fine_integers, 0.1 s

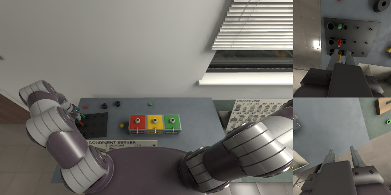R 178 -438 984, 1 -1 -100, -28 -96 0, 52. L 403 487 926, -1 -2 -100, 0 -100 2, 26. Base. Head 0 55. Camera 14 1 1734, 57 0 -82, 0 -100 0
17824,-43759,98410,31059,-4381,113,5212,40251,48686,92615,31251,62,-99,2586,0,0,0,14,9590

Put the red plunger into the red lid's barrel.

17838,-43750,98407,31065,-4382,104,5212,40349,49931,90998,31353,65,-86,2586,5,0,0,42,9605
